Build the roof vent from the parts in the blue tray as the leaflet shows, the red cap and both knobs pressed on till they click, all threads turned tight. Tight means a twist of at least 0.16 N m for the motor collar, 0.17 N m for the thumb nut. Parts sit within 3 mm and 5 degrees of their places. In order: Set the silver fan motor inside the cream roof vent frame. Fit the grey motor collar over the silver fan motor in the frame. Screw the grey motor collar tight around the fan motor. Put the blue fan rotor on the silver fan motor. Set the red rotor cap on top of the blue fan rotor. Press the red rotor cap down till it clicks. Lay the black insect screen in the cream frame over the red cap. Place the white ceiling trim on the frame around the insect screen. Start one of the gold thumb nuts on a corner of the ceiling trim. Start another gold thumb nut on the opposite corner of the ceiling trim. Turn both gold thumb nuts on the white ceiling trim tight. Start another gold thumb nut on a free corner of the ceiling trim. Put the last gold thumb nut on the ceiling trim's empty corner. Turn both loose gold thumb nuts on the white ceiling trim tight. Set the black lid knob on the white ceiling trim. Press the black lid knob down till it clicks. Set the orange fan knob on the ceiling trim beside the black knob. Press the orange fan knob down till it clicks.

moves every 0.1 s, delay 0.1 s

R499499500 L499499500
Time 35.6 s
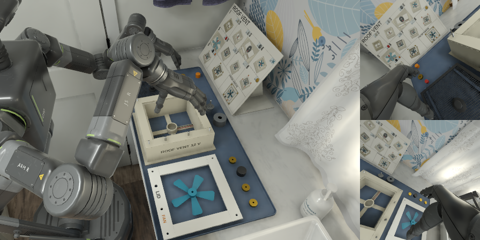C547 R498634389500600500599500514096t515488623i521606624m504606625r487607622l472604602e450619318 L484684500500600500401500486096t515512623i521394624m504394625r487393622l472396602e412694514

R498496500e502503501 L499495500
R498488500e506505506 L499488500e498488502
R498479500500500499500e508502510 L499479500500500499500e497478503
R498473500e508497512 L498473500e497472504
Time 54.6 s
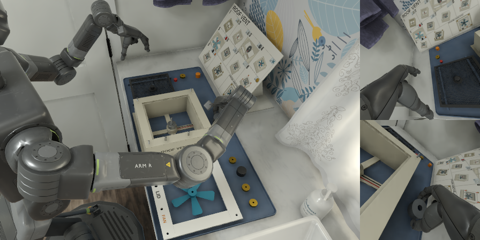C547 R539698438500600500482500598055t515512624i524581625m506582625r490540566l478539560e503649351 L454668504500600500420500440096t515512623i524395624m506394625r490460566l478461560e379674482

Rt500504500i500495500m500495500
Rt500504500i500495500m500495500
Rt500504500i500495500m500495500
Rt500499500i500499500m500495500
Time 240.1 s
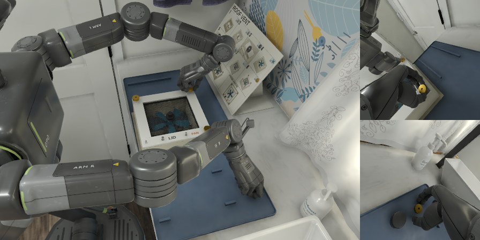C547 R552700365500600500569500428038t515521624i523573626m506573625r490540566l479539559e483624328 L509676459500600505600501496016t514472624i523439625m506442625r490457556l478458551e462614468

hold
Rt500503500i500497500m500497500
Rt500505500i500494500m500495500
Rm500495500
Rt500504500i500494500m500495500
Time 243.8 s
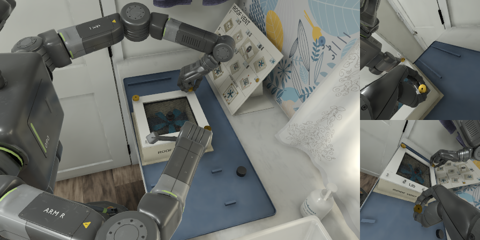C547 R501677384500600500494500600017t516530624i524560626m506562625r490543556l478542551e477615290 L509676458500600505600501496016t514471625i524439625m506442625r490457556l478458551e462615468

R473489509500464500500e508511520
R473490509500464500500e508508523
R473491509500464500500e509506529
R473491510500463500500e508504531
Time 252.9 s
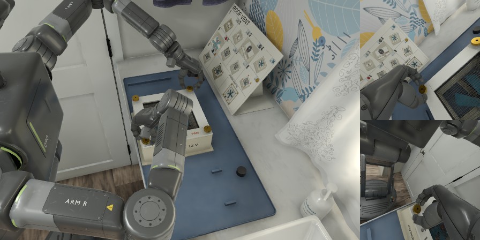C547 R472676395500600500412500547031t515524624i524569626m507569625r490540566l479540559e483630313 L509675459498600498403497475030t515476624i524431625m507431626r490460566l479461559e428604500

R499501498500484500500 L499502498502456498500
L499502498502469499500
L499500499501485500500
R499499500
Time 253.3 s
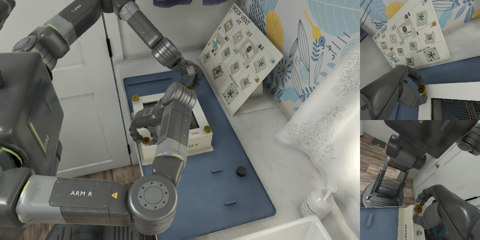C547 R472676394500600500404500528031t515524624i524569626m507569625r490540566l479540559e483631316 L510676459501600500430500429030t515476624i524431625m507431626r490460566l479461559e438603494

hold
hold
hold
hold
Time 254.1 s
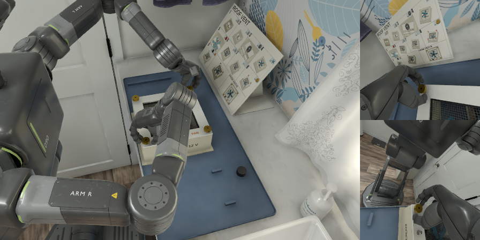C547 R472676394500600500404500528031t515524624i524569626m507569625r490540566l479540559e483631316 L509676459500600500430500428030t515476624i524431625m507431626r490460566l479461559e438603494

hold
Rt500506500i500494500m500495500 Lt500495500i500504500m500506500
hold
R499499500t500505500i500493500m500495500 Lt500495500i500504500m500506499
Rt500505500m500499500 Lt500495500i500504500m500504499
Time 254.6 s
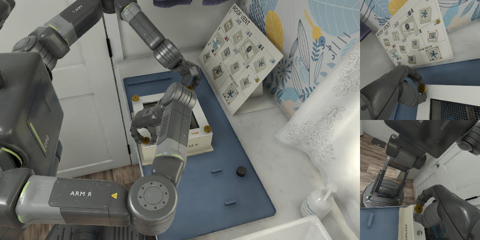C547 R472676395500600500404500528020t515529625i524564626m507565626r490540566l479540559e483631316 L509676459500600500430500428021t515471625i524435625m507436626r490460566l479461559e438603494

Rt501503499i499498499m500498499 Lt500499499i500499500m500502499
R500499499500502500500t501507497i499496498m500496498r500500498l500500498 L499499499500502500500t501495498i500501499m499504498r500500499
R500499499500514500500t501509497i499495498m499495498r500500497 L499499499500514500500t501490497i499504499m499506498r500500497l501500498
R499499499500528499500r500500497l501500497 L498499499500529500500t501488497i499505499m499506498e478502516
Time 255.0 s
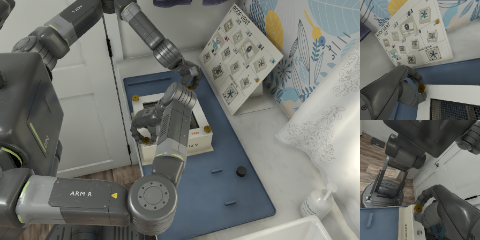C547 R472677395500600499406500535018t515531624i524563625m506564625r490540564l479540558e483631315 L509676459500600500425500433018t515470624i524436625m506437625r490460565l479461559e436604495

R499499498501541499500t500509498i499494498m500495498r500500497 L498498499500543500500m500506498r500500497l501500497e467511524
R499499498501548499500t501510497i498493498r500500497l501500498 L498498499500550499500t500489497i499505499m500506498r500500497
R499499499501547500500r500500497l500500498 L499498499500549499500t500488496i499506498m500507497r500500497l501500497
R499499499501542500500t502511497i498493498m500495498r500500497l500500498e494482472 L499499499500544499500r500500497
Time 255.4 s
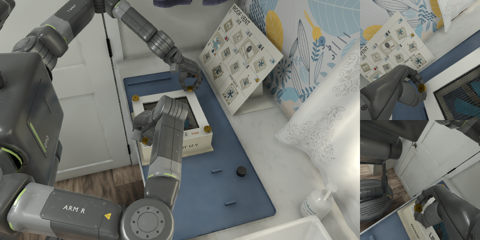C547 R472677395501600500443501582017t515531624i524562625m506563625r490540560l479540555e481629300 L509676459500600500400500491017t516468624i523436625m506437625r490460561l479461555e424608503

R500498499501539500500l500500498 L499499499500540500500t499489497r500500497l500500498
R499498498500537500500t501512497r500501498l500501498e496475486 L499498499500537500500r500499497l500499498
R499499499500535500500l500501498 L500498499500536499500
R499499499500534500500e498477498 L500498499500536499500t498490497i500505499m500506498l500499499e502519502
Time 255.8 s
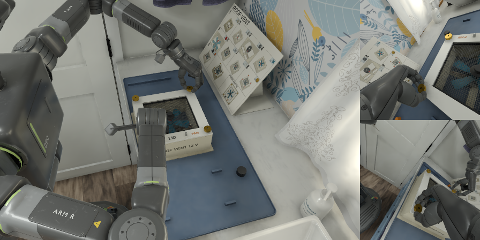C547 R472677394501600499492501600017t515531624i524562625m506563625r491541558l479541552e479620293 L509677459500600500410500543017t516469624i523436625m506438625r491459558l479460552e421611505

R499499498500536500500i499492498r499501499l500501499 L500498499500538499500t498491498i500504499m500505499r499499499l500499499e508528501
R499499499500539500500t501508498i499494498m500497499l500501499 L499498499500541500500
R500499499501543500500m500496499r499501499e503500507 L499499499500544500500t498489497i499505499m500505498r499499499l500499499e521524491
R500499499501548500500t502509497m500495498r500501499 L500499499500549500500t498488496i499506498m500507497r500499499
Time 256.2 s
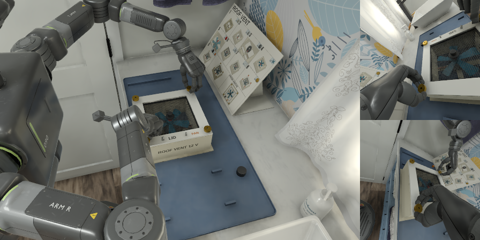C547 R471677394500600500544500590017t514531624i524563625m506564625r490542557l478542551e480616296 L509676459500600500446500584017t515469624i524436625m506438626r490459557l479459551e426620504

R500499499500553500500t502511497i498493498m500494498 L500499499500554500500l500499499
R499499500500554500500t502512497i498492498r500501499 L500499499500557499500r500498499
R499499500500555500500 L500499498501557499500e547501464
R499499499500555500500e503499559 L500499498501557500500e546494458
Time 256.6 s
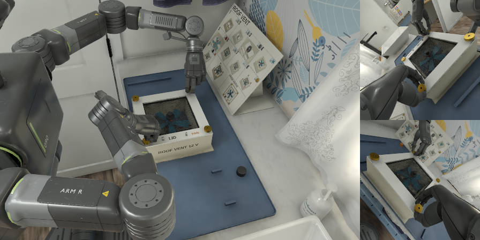C547 R471677395500600500593500536017t514531624i524562625m507563625r490543556l478542551e483619314 L509677459501600499520501598016t515469624i524437625m506438625r490457556l478458551e442625493

R498499499500555500500 L500498498502557500500
R499499499499555499500 L500498498502558500500
R499499499499555500500e491479549 L499498498502557500500e531492459
R499499499500552500500e491475540 L499498498502555500500e523482465
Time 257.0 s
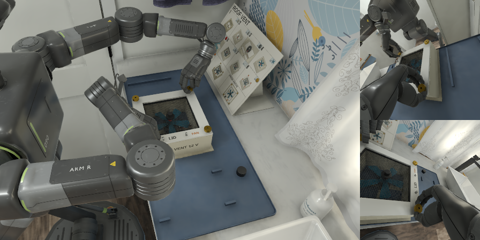C547 R471677395500600500592500461017t514531624i524562625m507563625r490543556l478542551e482618335 L510677459501600498584500555016t515469624i524437625m506438625r490457556l478458551e457623477

R499498499500549499500e492484530 L499498498502551500500e516474471
R499499499500534500500e495499517 L499498499502535500500
R499499499500518500500 L499498499502519500500
R499499499500509500500t503510497i499494498m499495499e498497505 L499498499502510500500
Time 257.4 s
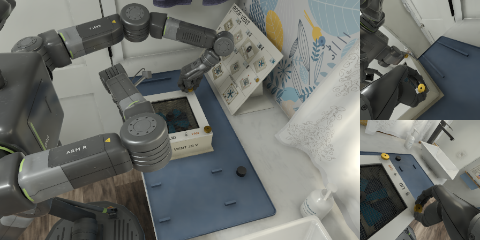C547 R472677395501600500562499422017t514531624i524562625m507563625r490543556l478542551e479614343 L510677459500600498600500507017t515469624i524437625m506438625r490457556l478458551e462616469

R499499499500507500500t502508498m499496499 L499498499502508500500
R499499499500506500500 L499498499501507500500
R499499499500506500500e499498502 L499498499501507500500
R499499499500507500500i499495498 L499498499501508500500t496493498i499504499m501504499
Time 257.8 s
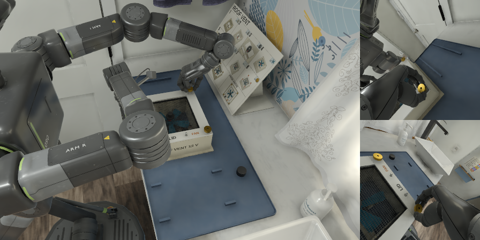C547 R472677395501600500555499416017t514531624i524562625m506563625r490543556l478542551e479613344 L510677459500600499600500496017t515469624i524437625m506438625r490457556l478458551e462615469

R495500501500505501500e494479508 L498498499501508499500
R493500501499504502500e479439519 L499498499501507499500
R498499499500506501500t502509497i498493498e461414529 L499498499500506500500t498492498
R501498498501507499500i498490497m500494497e465437522 L498498499500505500500
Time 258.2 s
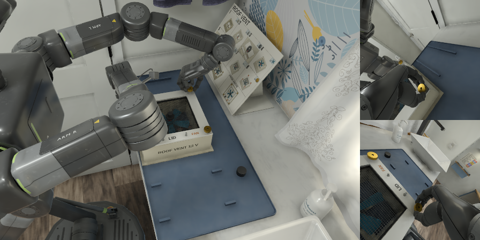C547 R471677395499600499548499412016t516533624i525564625m506563625r490543556l478542551e471593351 L510676459500600499599500486017t512469624i524436625m507437626r490457556l478458551e462614469

Rt500510497i498489497 Lt501491497i499506498m500506497
Lt501491498i499504499m500504498
Ri498491498 Lt502488497
Lt501491498
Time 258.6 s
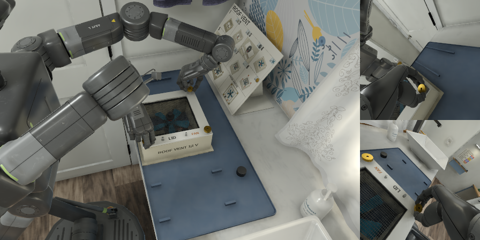C547 R471677395500600500545500411016t515532624i525562625m505563625r490543556l478542551e467587353 L510676459500600500599500484017t513469624i523437625m507438625r490457556l478458551e462614468

Rt501510497i498493498m501496499 Lt501492498
Rt501508498i498494498m501497499
R499498499 L498498500t502492498
hold
Rt501508498m500497499
Lt502490497m499505498
Lt502491498m499504498
Lt503490497m499505498
Rt500504499i499497499m500498499 Lt502494499i500502499m500502499
Rt500501500i500499500m500499500 Lt500499500i500501500m501500500
Rt500499500i500501500m500501500e503504498 Lt500501500i500499500m501499500
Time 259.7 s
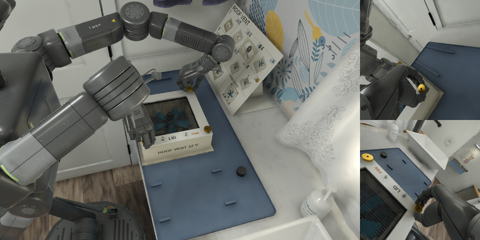C547 R471677395500600500545500411018t515531624i524563626m506563625r490543556l478542551e467587353 L510676459500600500599500484018t513471624i524437625m506438625r490457556l478458551e462614469

Rt500498500i500501500m500502500 Lt500501500i500498500m500498500
Rt500498500i500502500m500502500 Lt500502500i500497500m500498500
Rt500497500i500502500m500503500 Lt500502500i500497500m500497500
R499499499t500496500i500505500m500505500r500499502l500499501 Lt501503500i500497500m500496500
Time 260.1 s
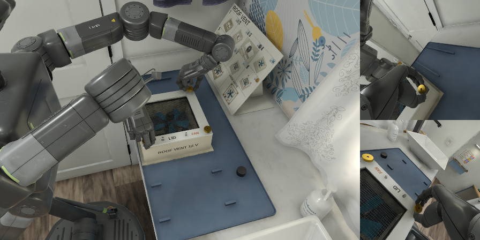C547 R471676395500600500545500411023t514528624i524566626m506566626r490543556l478542551e467588353 L509676459500600500599500484024t512473624i524434625m507435625r490457556l478458551e462614469

Rr500498506l501498505 L499499499m500495500r500501502l500501501
Rm500501500r500499505l500499504 Lt502501500m500497500r500504504l501502505
Rt501499500i499500500l500499503 Li500499501r500501505l500501504
R499498499500493500500r500500502l500500502e504504496 L499498499500493500500r500501503l501502504
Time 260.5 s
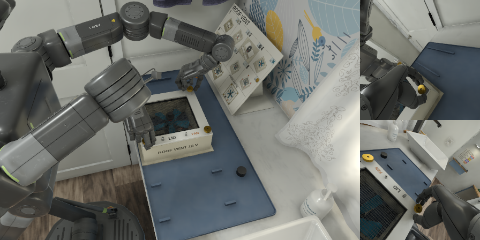C547 R471676395500600500545500411030t515525624i524570626m506569625r490541561l478540555e467588353 L509676459500600500599500484029t514475624i524432625m507431625r490459560l478460554e462614469

R499497499500479500500r500500502e512511486 L499496499500480500500t501501500i500499500r500499504l500501504e500501501
R498496498500463500500r500500502l501500502e521521474 L499495499500465500500l501501504e498503505
R499495498500450500500r500500502e528534462 L499494499500453500500r500500503l500500502e493504513
R499496499501443500500r500500502l500500502e528540454 L499495499500447500500r500500502l500500502e487505523
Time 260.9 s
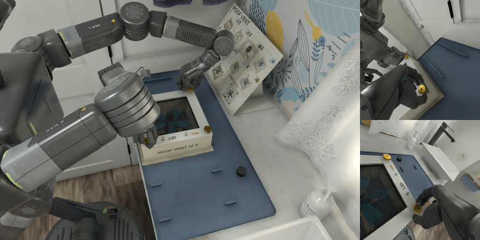C547 R471675395500600499581500441030t515525624i523569626m506569625r490541564l479540558e475596343 L510675459500600500596500528030t515476624i524431625m507431625r490459564l479461559e461615471

R499497499501441500500e519525452 L498497500500445500500l500500501e479503533
R499498499500441499500r500499501e511511450 L498498500500444500500r500501501
R499499499500440499500r500499501 L498498500499444500500r500501501
R499500498500440500500l501499501 L498498500499443500500e459497542
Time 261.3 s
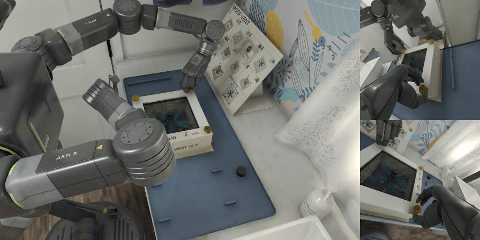C547 R471675395500600500598500521030t515525624i523569626m506569625r490540565l478540559e481603322 L510675460500600500548500588030t515476624i524431625m507431625r490460565l478461560e450616485

R499499498500440500500 L498498499500444499500
R500498498501443500500e492498445 L498498498500446499500e455492535
R500499498501449500500 L498499498499453499500
R500499498500456501500 L498499499499459499500
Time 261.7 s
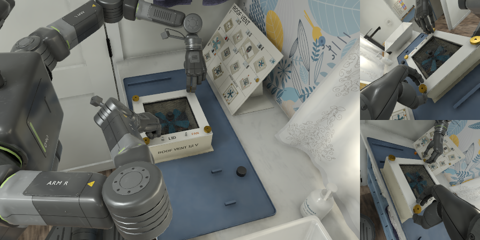C547 R471675394501600499554500584030t515525624i523569626m506569625r490540566l479539560e479603301 L509675459500600500476500597030t515476624i524431625m507431625r490460566l478461560e433613499

R501499499500461501500 L499499499500463499500e473491514
R502498500501465501500 L499499499500467500500
R501498500501467500500 L499498498500470500500
R501498499501468500500e504524494 L498499498500470500500e486486504
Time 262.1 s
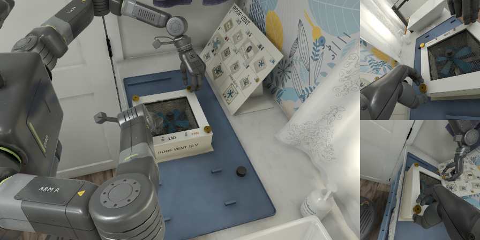C547 R471675395500600499505501600030t515525624i523569626m506569625r490540566l479539560e477600297 L509675460500600500433500575030t515476624i524431625m507431625r490460566l478461560e424609504

R500499499501467500500e508546493 L498499498500470500500
R499500498501466500500e509559501 L499498498500469500500
R499499499500465500500e507557509 L499498498500468500500e495492500
R499499499500464500500 L499498499500467500500e498503502
